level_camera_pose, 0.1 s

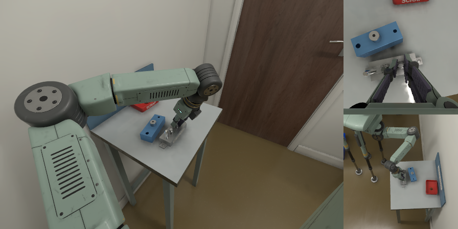R 19 409 457, -31 90 30, 70 1 71, 15. Base. Camera 461, 0 63 78, 100 0 0
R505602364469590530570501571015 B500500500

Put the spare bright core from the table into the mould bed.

R505602364469590530570501571030
